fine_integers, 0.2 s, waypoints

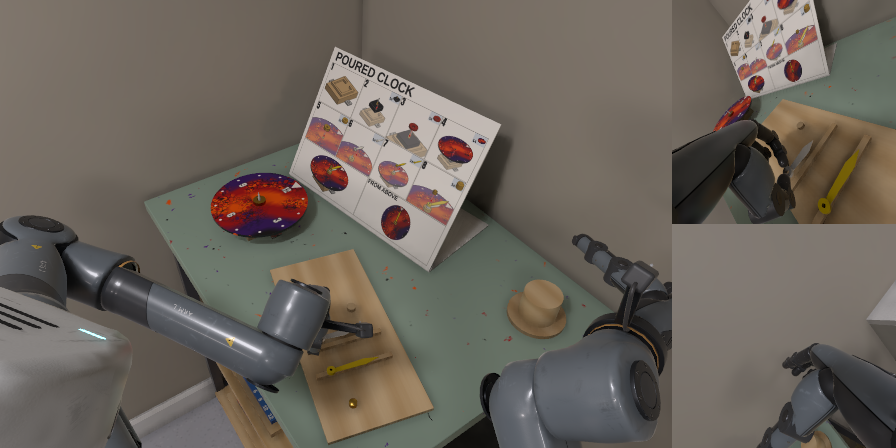R 636 -27 353, 67 73 -16, 70 -68 -21, 96, tips 17 -13 122, 29 106 123, 6 107 125, -18 107 121. L 435 293 44, -1 0 -100, -65 -76 1, 2, tips 17 -32 107, 25 -56 109, 6 -45 65, -13 -42 58. Camera 129 -144 783, 46 57 -68, 77 -63 -1
63594,-2722,35310,-19069,-6100,-14737,9600,1685,-1265,12195,2906,10597,12349,560,10689,12460,-1797,10680,12108,43504,29258,4367,29437,-10851,-95,194,1714,-3176,10745,2473,-5563,10856,560,-4477,6522,-1347,-4234,5823

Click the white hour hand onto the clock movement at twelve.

63592,-2717,35314,-19070,-6100,-14736,9600,1683,-1259,12197,2905,10594,12350,560,10686,12460,-1797,10677,12109,43750,29951,4696,29444,-10705,-121,0,1827,-3654,10542,2473,-5174,10668,560,-4434,6548,-1337,-4238,5813
